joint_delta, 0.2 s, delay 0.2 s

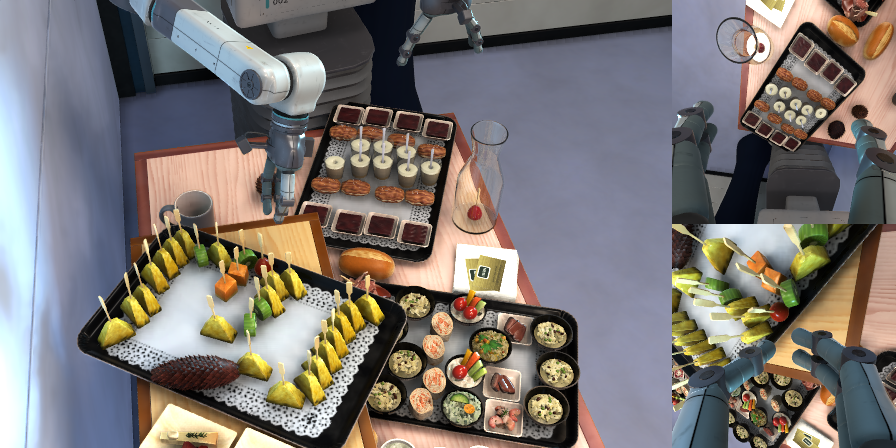R joints 127 28 -122 59 -82 79 30, 748 -272 306, 29 -27 -92, -95 1 -30, 15, tips 0 -17 145, 12 15 147, -12 15 147. L joints 142 27 -119 79 -53 92 -47, 555 108 413, 0 0 -100, 0 -100 0, 126, tips 0 75 145, 12 -74 147, -12 -74 147. Torso joints 217. Camera 1721 -518 1354, -64 23 -74, 34 94 1

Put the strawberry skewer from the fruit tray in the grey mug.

R462486504411504485446500t500500500i500500500m500500500 L500500500501500500500500
